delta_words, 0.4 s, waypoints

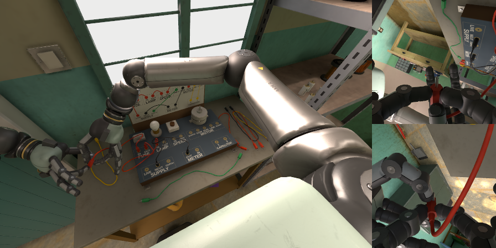R -293 428 218, -49 68 -54, 83 56 -4, 5, tips 0 -15 144, 23 77 145, 0 8 145, -23 79 144. L -305 443 203, 89 45 -11, -5 33 94, 9, tips 0 17 129, 23 -78 145, 0 -10 131, -23 -78 145. Base. Head -24 49. Camera 660, 0 76 65, 100 0 0

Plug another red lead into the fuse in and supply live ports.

R right 0 tipaway 0 close 5t500525486i500500500m500463474r500499501 L right 0 tipaway 0 open 20t500507500i500483490m500489499r500484491 B500500500
